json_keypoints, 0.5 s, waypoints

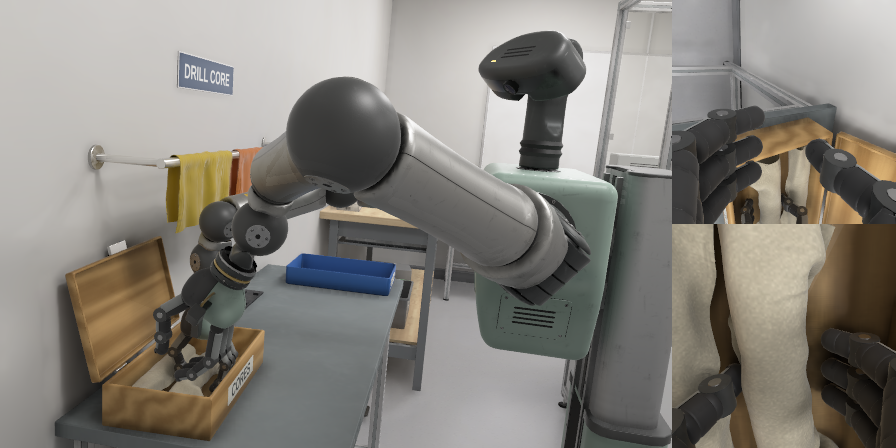R 626 6 28, 5 1 -100, -99 -10 -5, 52, tips 0 -35 145, 23 35 147, 0 35 147, -23 35 147. L 548 254 180, 50 1 -87, 87 3 50, 31, tips 0 25 145, 23 -23 147, 0 -23 146, -23 -23 146. Base. Camera 161 1002 534, 21 -96 -17, -97 -23 7
{"right": {"points": [619.6, 5.8, 147.8, 661.8, 9.9, 29.9, 590.4, 2.9, 26.0], "thumb": [0.0, -34.8, 145.0], "index": [23.0, 34.7, 146.9], "middle": [0.0, 34.8, 146.9], "ring": [-23.0, 35.0, 146.9]}, "left": {"points": [487.9, 252.1, 284.0, 569.4, 254.4, 192.4, 525.6, 253.0, 167.3], "thumb": [0.0, 25.0, 144.7], "index": [23.0, -22.6, 146.6], "middle": [0.0, -23.3, 146.2], "ring": [-23.0, -23.2, 146.4]}, "base": [0.0, 0.0, 0.000]}

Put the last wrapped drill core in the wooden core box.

{"right": {"points": [617.6, 5.4, 152.8, 659.4, 9.1, 35.1, 590.0, 2.2, 30.9], "thumb": [0.0, -35.1, 144.2], "index": [23.0, 33.3, 147.0], "middle": [0.0, 33.8, 146.9], "ring": [-23.0, 33.9, 146.3]}, "left": {"points": [488.0, 251.9, 284.0, 569.6, 254.3, 192.5, 525.6, 252.9, 167.2], "thumb": [0.0, 25.5, 144.7], "index": [23.0, -22.7, 146.6], "middle": [0.0, -23.9, 146.1], "ring": [-23.0, -23.8, 146.7]}, "base": [0.0, -0.1, 0.000]}
